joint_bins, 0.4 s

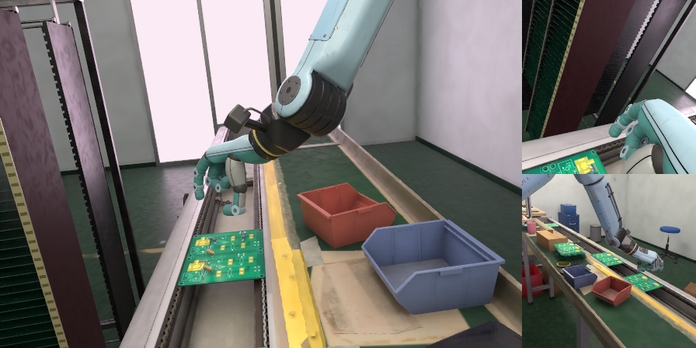R joints -43 47 11 101 65 -39 -24, 757 449 72, 26 25 -93, 96 -4 26, 36, tips 16 14 111, 15 85 121, 7 44 74, -10 40 66, -22 39 60. Torso joints 565. Camera 272 809 302, 68 -67 -30, -72 -69 -10

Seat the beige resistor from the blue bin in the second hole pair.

128 134 132 148 69 74 200 62 128 133 128 128 122 122 128 128 128 128 128 128 128 128 128 128
